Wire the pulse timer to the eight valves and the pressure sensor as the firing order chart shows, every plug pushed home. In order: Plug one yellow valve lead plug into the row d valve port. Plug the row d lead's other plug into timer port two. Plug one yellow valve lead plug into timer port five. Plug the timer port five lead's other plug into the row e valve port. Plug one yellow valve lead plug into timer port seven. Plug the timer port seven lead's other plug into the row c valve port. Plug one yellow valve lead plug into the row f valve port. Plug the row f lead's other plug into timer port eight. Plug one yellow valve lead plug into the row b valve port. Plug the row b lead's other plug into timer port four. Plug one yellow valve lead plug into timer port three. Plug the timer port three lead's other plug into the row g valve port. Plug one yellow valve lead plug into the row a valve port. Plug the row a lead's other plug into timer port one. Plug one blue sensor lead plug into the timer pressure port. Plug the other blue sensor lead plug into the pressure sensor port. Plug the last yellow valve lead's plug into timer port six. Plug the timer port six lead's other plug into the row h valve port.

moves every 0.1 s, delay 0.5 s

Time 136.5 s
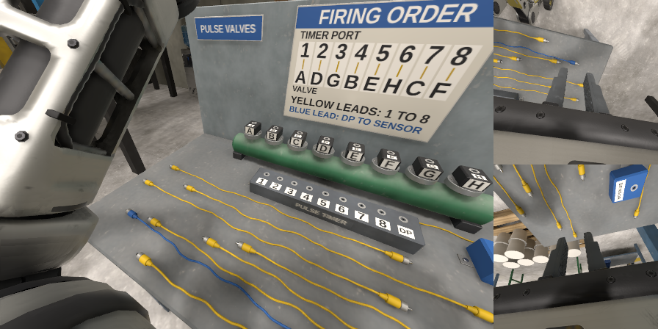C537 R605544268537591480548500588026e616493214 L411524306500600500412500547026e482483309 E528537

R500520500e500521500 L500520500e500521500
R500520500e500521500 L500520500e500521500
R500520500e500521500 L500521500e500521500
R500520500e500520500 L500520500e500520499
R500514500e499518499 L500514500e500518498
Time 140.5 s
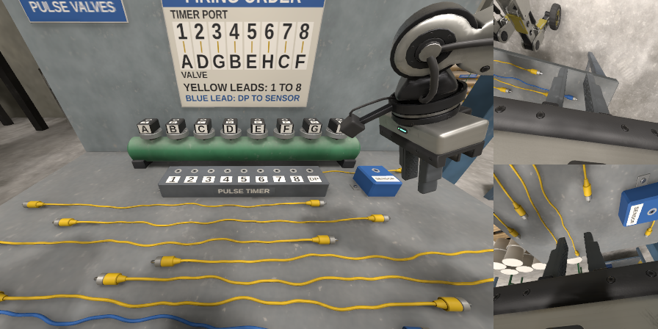C532 R576545312542591500500500600026e611495269 L386529235512598484401512496026e427495293 E500532

L522485467490495490500e460530484
L525482470490494490500e461529479
L528478475491493490500e461529473
L531475480491492490500e464528470
L533473485492492490500e466525464
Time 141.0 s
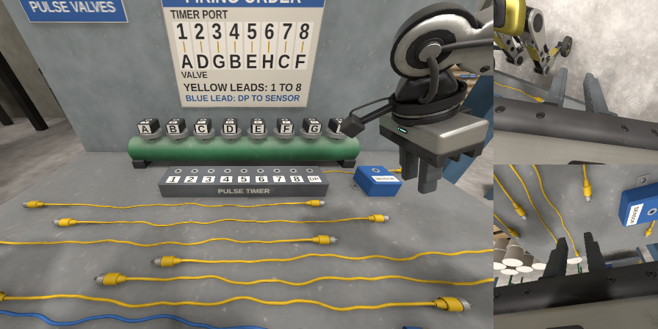C532 R576545312542591500500500600026e611495269 L391527218526592470403524489026e411505291 E500532

L534472491493491491500e469523461
L534472497493490491500e473518457
L534471503493490492500e476517454
L533472510494489493500e480511451
L531474516495488494500e484506449
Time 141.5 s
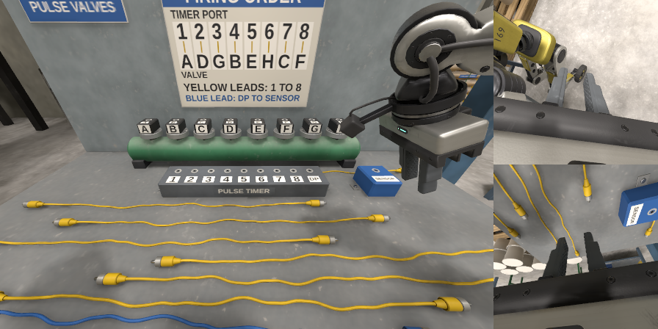C532 R576545312542591500500500600026e611495269 L405517203545580460411537473026e390520279 E500532

L529477521496488495500e488502449
L527480524496488496500e493498450
L524483528497488497500
L520487530497489498500
L516490531497489500500
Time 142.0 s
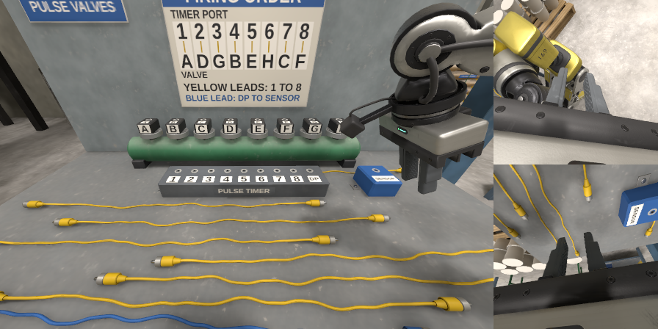C532 R576545312542591500500500600026e611495269 L423502203563567461424544453026e376529255 E500532

L514494531498489501500e507483459
L511497530498490502500e510481461
L507500529498491502500e512480466
L505501528498491503500e513480470
L503503525499492504500e515478473
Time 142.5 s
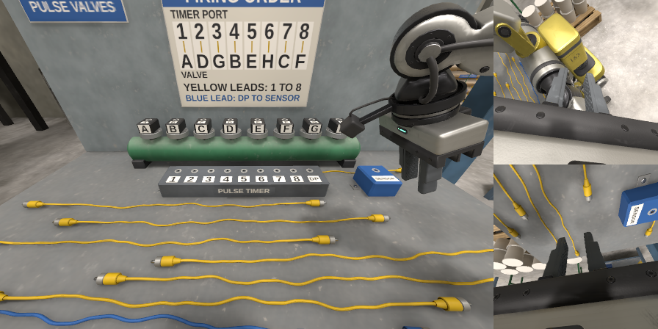C532 R576545312542591500500500600026e611495269 L437491218575560472440544433026e373525224 E500532

L501505522499493504500e516479475
L500505520498493504500e516479479
L499505517498494504500e516480483
L499506515499495504500e515482486
L498506512499496504500e514484488
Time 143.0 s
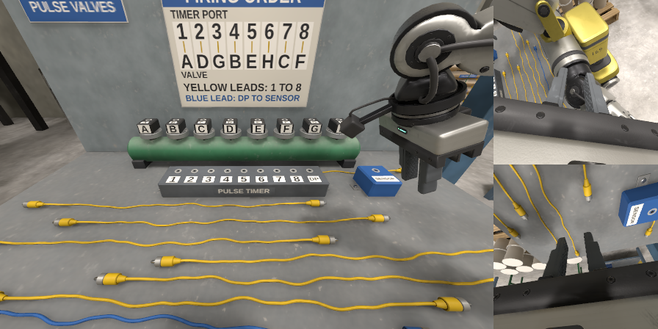C532 R576545312542591500500500600026e611495269 L442491234576562482451538422026e380514206 E500532

L498505510499497503500e513486490
L498504508499498503500e511488493
L498503506499498502500e509490495
L498502504500498502500e506494496
L499502502e504497497
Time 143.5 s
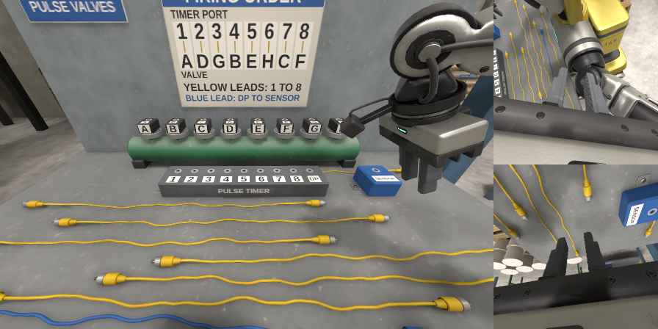C532 R576545312542591500500500600026e611495269 L442493243573567488456533417026e387506199 E500532

hold
hold
hold
L499500500
L497502501499499499500
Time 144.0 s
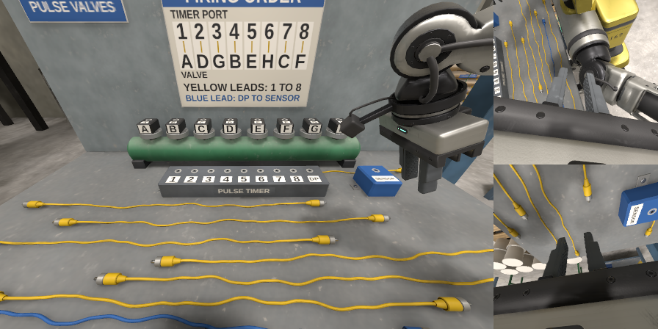C532 R576545312542591500500500600026e611495269 L440495247570570490458530414026e392500195 E500532

L493504503499498499500
L489507505499497498500e491512503
L486510507498496498500e487516506
L483513509497496497500e486519507
L481517511497496497500e485522509
L481521514496495497500e483526513
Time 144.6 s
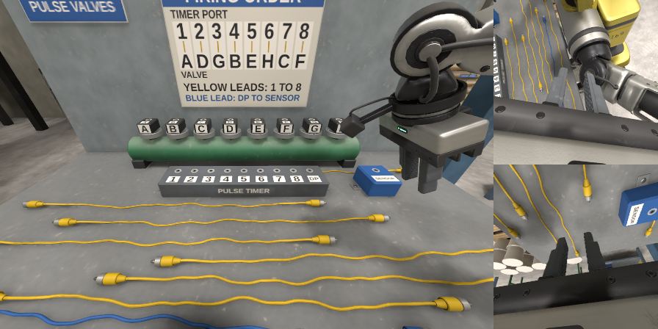C532 R576545312542591500500500600026e611495269 L439496247571570490459529414026e392500195 E500532

L482524517494495498500e482528518
L483527521493496499500e482528523
L486530524492497500500e482529529
L491532527492498502500e484526532
L496534530491499505500e486522537
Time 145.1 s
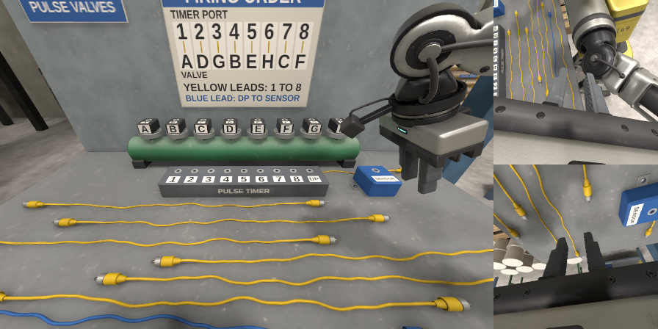C532 R576545312542591500500500600026e611495269 L431503252575566493467527410026e386509198 E500532

L501534532491500507500e488519541
L506534533491501510500e490515546
L510533533492501513500e494509549
L514531532493501517500e498504549
Re500500500 L515529531494500520500e502497549
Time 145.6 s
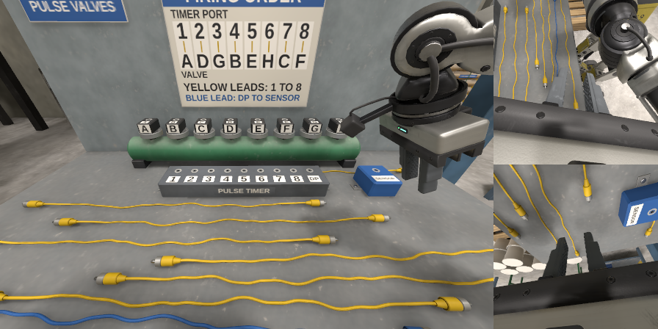C532 R576545312542591500500500600026e611495269 L424518264576564488473514405026e376524210 E500532

L515526531496500522500e506491547
L513523530499499525500e509482543
L511521528501498526500e512477539
L507516526503498526500e514474534
L503512524505497526500e516473530
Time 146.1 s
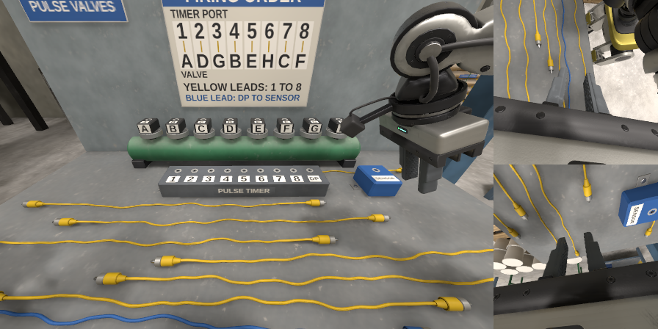C532 R576545312542591500500500600026e611495269 L429538283556579475471490405026e373530240 E500532

L499508523507496526500e517471524
L495505521508496525500e518470519
L493501520509496524500e517470514
L492497518509496522500e517471510
L491495515509496519500e516475507
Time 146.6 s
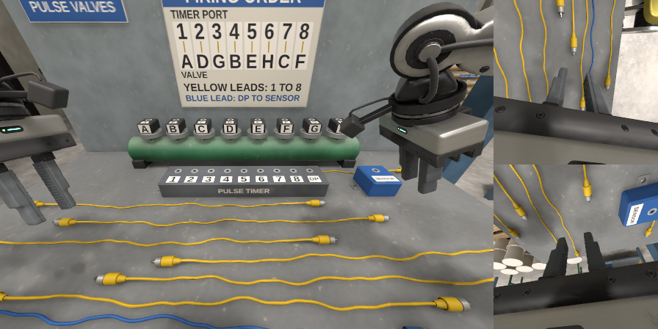C532 R576545312542591500500500600026e611495269 L434547297519595476480480404026e378521258 E500532

L491494513509496516500e513480504
L492494511507497513500e511483502
L493494508506498510500e509486501
L495495506504498507500e506491501
L497498503502499504500e504495501
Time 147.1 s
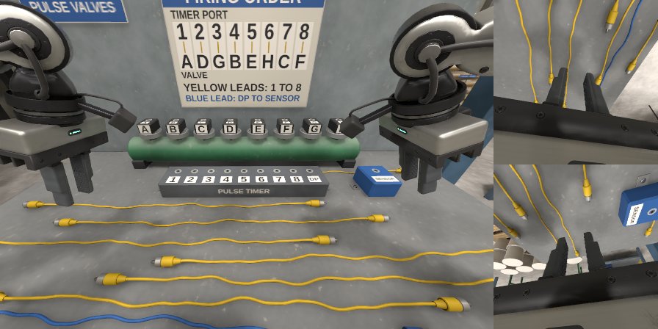C532 R576545312542591500500500600026e610495269 L430548308474596492496491401026e389503268 E500532

L499500501
hold
hold
hold
R510500509
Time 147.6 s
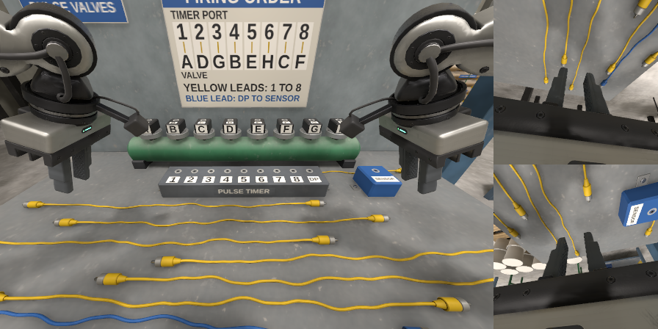C532 R576545312542591500500500600026e611495269 L427545312459591499501499400026e392497269 E500532

R521501519501500500500 Le502495498
R531502529
R537502535502499500500 Le503494497
R540502538
R541502538502500500500
R541502538503500499500
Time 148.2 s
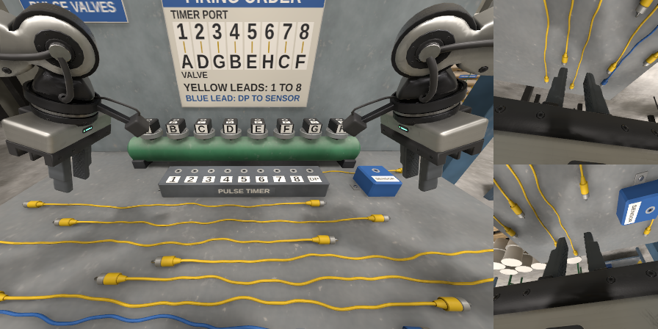C532 R578545314542591500500500600026e611496269 L427545312458591499501500400026e393497269 E500532

R541502538503499499500e496503508
R541502539
R539503540502499500500
R535508542503499500500
R530513544 L500500500501499501500
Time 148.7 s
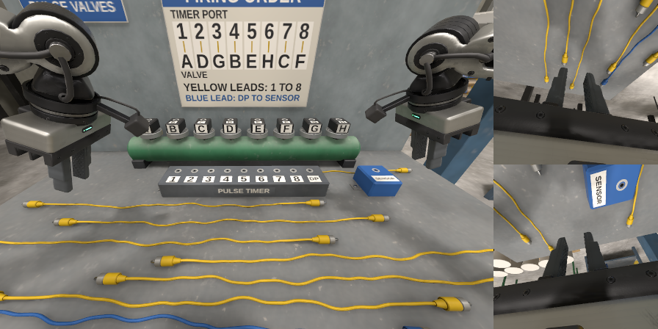C532 R598546333542591502500498600026e614501270 L427545312458591499501500400026e394494268 E500532

R524522543502499499500
R517530539503499499500 L500500500500500500500
R510533527
R504530514
R500519505
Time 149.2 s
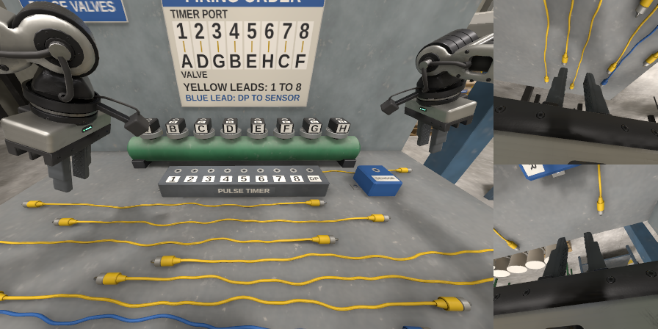C532 R619549354541591506499494600026e609504278 L427545312458591500501500400026e394494268 E500532

hold
hold
hold
R504508501
R508517502
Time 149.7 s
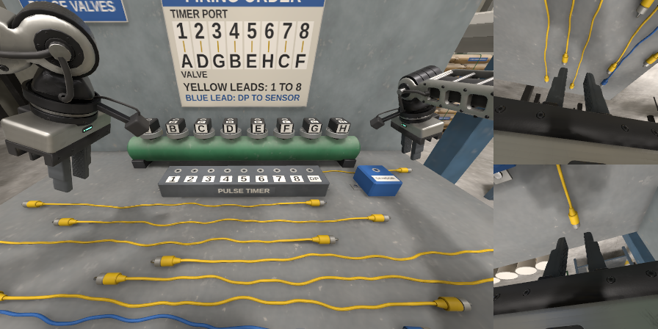C532 R625564368542590508498492600026e600514291 L427545312458591500501500400026e394494267 E500532

R509524503501501500500
R508525503
R505522502
R502516500
R500508500
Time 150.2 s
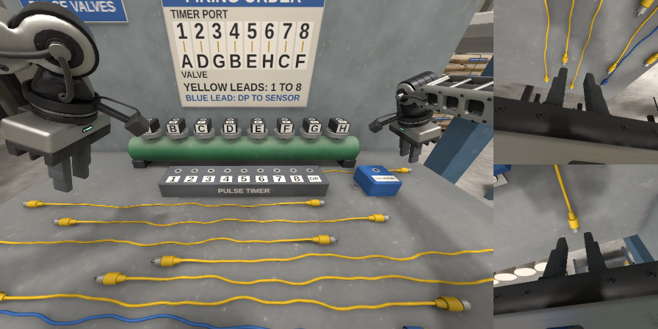C532 R627566368542590508498492600026e600515292 L427545312458591500501500400026e394494268 E500532

hold
hold
R500500500500500500474
hold
hold
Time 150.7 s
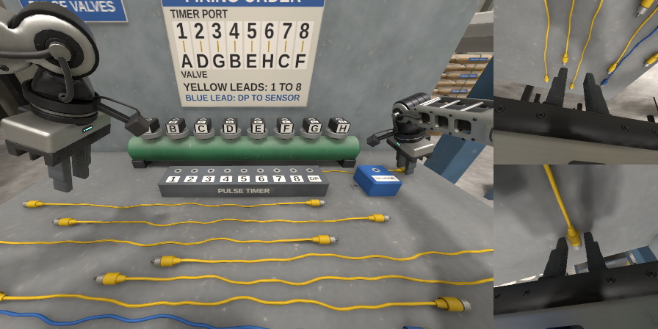C532 R629577369542590509499491600026e601521293 L427545312458591500501500400026e394494267 E500532

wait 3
R500485500
R499469500
R495455498501500501500
R490449496503499501500
R484447492505499500500e509469482
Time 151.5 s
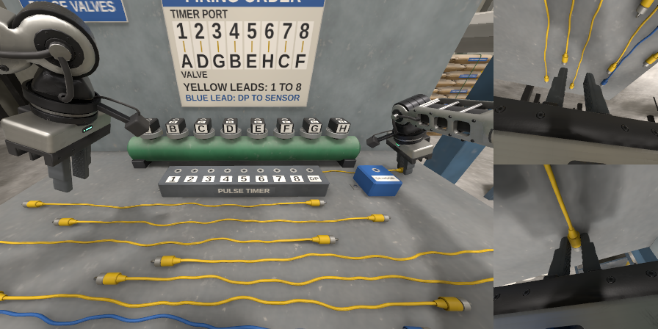C532 R629578369542590509499491600016e601521293 L427545312458591500501500400026e394494268 E500532

R478450489507499500500e511469478
R473452487508498501500
R472453486508498501500
R471453486508497501500
R471454486508497501500
